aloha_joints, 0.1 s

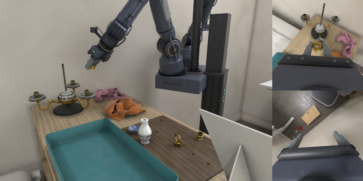R joints 49 -35 -24 119 -20 74 -9, 42 -439 346, 0 0 -100, 87 50 0, 110. L joints 50 7 -28 108 60 51 63, 299 572 277, 71 3 -70, 4 -100 0, 35. Torso joints 573. Base. Camera -373 1233 430, 51 -81 -29, -85 -53 -2
[0.867, 0.116, -0.491, 1.890, 1.053, 0.888, 1.097, 0.32, 0.859, -0.604, -0.417, 2.084, -0.353, 1.291, -0.159, 1.00, 0.573, 0.000, 0.000, 0.000]

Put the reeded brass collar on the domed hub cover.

[0.778, 0.162, -0.436, 1.773, 0.972, 0.898, 1.221, 0.00, 0.859, -0.604, -0.417, 2.084, -0.353, 1.291, -0.159, 1.00, 0.573, 0.000, 0.000, 0.000]
